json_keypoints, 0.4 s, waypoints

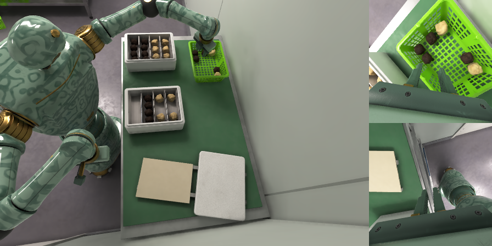R 426 -205 159, 1 0 -100, -87 -50 -1, 14. L 566 523 122, -10 24 -96, 90 -40 -20, 40. Base. Camera 720 -266 921, -8 41 -91, 92 38 9
{"right": {"points": [425.5, -205.8, 278.8, 441.0, -196.8, 159.0, 411.6, -213.9, 158.7]}, "left": {"points": [578.2, 494.2, 237.6, 592.8, 511.5, 116.0, 538.9, 535.5, 127.8]}, "base": [0.0, 0.0, 0.000]}

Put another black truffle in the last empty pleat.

{"right": {"points": [425.9, -206.0, 278.7, 441.2, -197.1, 158.8, 411.8, -214.1, 158.6]}, "left": {"points": [595.5, 548.7, 220.2, 607.6, 572.8, 99.5, 552.1, 591.7, 112.6]}, "base": [-0.1, 0.1, 0.000]}
